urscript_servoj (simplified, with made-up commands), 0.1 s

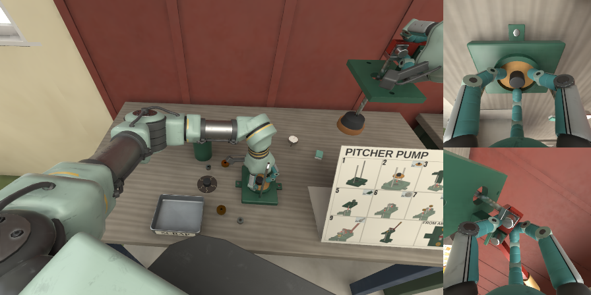R joints 77 33 -48 124 63 -100 82, 607 -94 516, 92 32 -24, 22 8 97, 13, tips 0 -33 148, 3 -2 143, -7 -2 143. L joints 64 27 -83 88 -140 90 86, 530 100 41, 7 -13 -99, 62 79 -6, 41, tips 0 29 147, 25 -15 146, -24 -14 147. Torso joints 459. Base. Head 26 48. Camera 101 34 672, 60 29 -75, 44 -90 0
right: servoj([1.3436, 0.5689, -0.8376, 2.1700, 1.1069, -1.7487, 1.4337])
right: rq_move(232)
right: set_thumb([0.000, -0.033, 0.148])
right: set_index([0.003, -0.002, 0.143])
right: set_middle([-0.007, -0.002, 0.143])
left: servoj([1.1167, 0.4711, -1.4463, 1.5306, -2.4396, 1.5738, 1.4996])
left: rq_move(182)
left: set_thumb([0.000, 0.029, 0.147])
left: set_index([0.025, -0.015, 0.146])
left: set_middle([-0.024, -0.014, 0.147])
set_torso([0.459])
set_base([0.000, 0.000, 0.0000])
set_head([0.4535, 0.8371])

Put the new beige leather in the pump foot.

right: servoj([1.3530, 0.5685, -0.8353, 2.1723, 1.1159, -1.7578, 1.4388])
right: rq_move(208)
right: set_thumb([0.000, 0.005, 0.128])
right: set_index([-0.027, -0.015, 0.113])
right: set_middle([0.023, -0.013, 0.116])
left: servoj([1.1173, 0.4749, -1.4461, 1.5397, -2.4416, 1.5753, 1.5039])
left: rq_move(180)
left: set_thumb([0.000, 0.028, 0.147])
left: set_index([0.027, -0.015, 0.148])
set_base([0.000, 0.000, -0.0001])
